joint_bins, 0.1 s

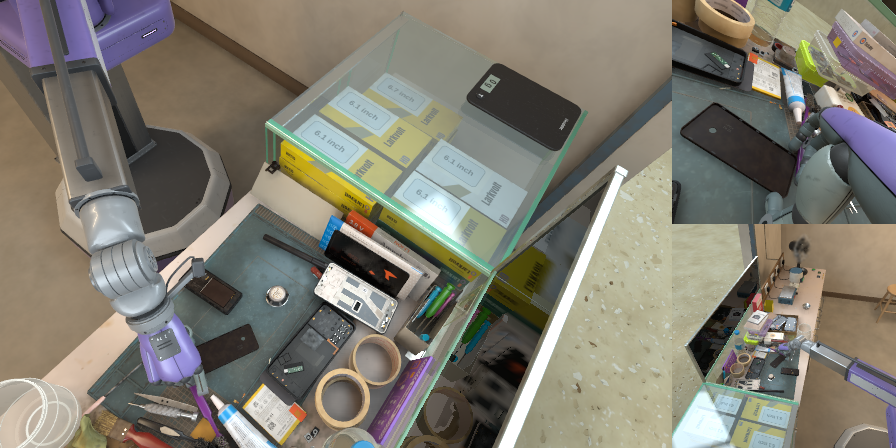R joints 29 84 203 7 -48 -3, 759 -349 763, 3 8 -100, 89 -46 -1, 30, tips 16 14 107, 15 81 108, 7 37 86, -9 31 78, -18 32 70. Torso joints 529. Camera 955 -372 1498, -20 47 -86, 80 59 13

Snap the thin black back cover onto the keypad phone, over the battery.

128 128 128 128 128 128 67 128 130 127 128 126 127 128 128 128 128 128 128 128 128 128 128
